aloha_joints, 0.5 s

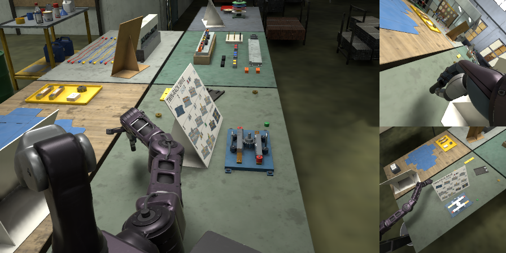R joints 76 63 -69 39 54 -48 35, 551 -652 88, 12 -15 -98, 63 -75 19, 11, tips 12 28 104, 20 53 105, 5 50 104, -8 33 50, -18 33 46. Torso joints 647. Base. Camera -233 188 739, 48 -75 -46, -85 -53 -2
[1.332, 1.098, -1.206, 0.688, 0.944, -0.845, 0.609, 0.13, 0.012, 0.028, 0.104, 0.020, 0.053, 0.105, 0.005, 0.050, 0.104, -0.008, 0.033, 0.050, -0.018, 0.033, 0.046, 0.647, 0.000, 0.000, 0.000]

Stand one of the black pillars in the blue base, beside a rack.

[1.299, 1.370, -1.164, 1.430, 0.958, -1.039, 0.756, 0.00, 0.014, 0.037, 0.102, 0.019, 0.045, 0.103, 0.005, 0.047, 0.103, -0.008, 0.034, 0.048, -0.018, 0.034, 0.043, 0.647, 0.000, 0.000, 0.000]
